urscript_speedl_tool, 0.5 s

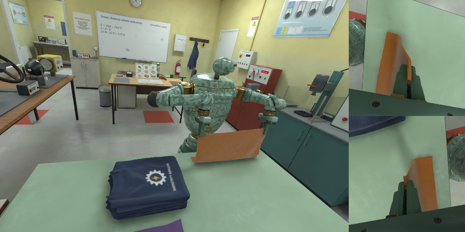R 212 456 780, 5 99 -16, -25 17 95, 3. L 664 455 900, 4 99 -17, 26 -17 -95, 3. Base. Camera 1459, 5 41 91, 99 -13 0

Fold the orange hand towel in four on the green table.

speedl(in_tool([0.000, -0.086, 0.103, 0.02, 0.00, 0.01]), a=5) # right
rq_move(254) # right
speedl(in_tool([-0.001, 0.087, 0.103, -0.02, 0.01, 0.01]), a=5) # left
rq_move(255) # left
set_base([0.000, 0.000, 0.000])
